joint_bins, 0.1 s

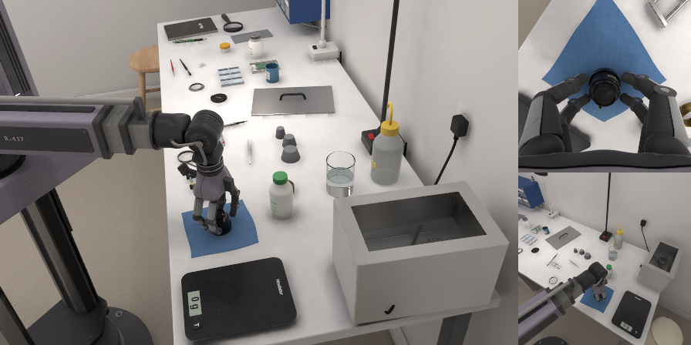R joints -26 31 31 0 -90 -71, 537 235 31, 0 0 -100, -11 99 0, 47, tips 18 -31 146, 18 32 146, -18 32 146, -18 -31 146. Torso joints 727. Camera 1166 -395 854, -49 62 -62, 82 57 -7

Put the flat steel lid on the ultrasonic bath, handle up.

128 128 128 128 128 128 95 128 128 128 128 128 128 128 128 128 128 128 128 128
